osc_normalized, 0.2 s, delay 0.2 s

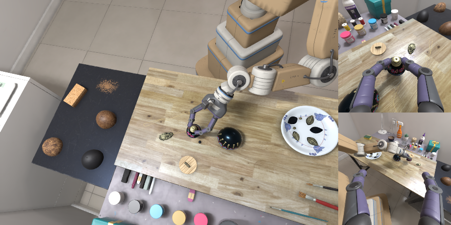R 297 68 361, 24 82 -52, 96 -27 2, 126, tips 0 -74 146, 0 74 147. L 545 381 87, 78 14 -61, 17 -98 0, 21, tips 0 23 149, 0 -15 149. Camera 619 589 839, -2 -38 -92, -87 47 -17

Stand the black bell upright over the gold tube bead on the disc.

[0.000, 0.000, 0.000, 0.000, 0.000, 0.000, -1.00, 0.000, 0.000, 0.000, 0.000, 0.000, 0.000, 0.172, 0.175, -0.024, 0.003, -0.005, 0.054, 0.90, 0.000, 0.000, 0.000, 0.000, 0.000, 0.000]
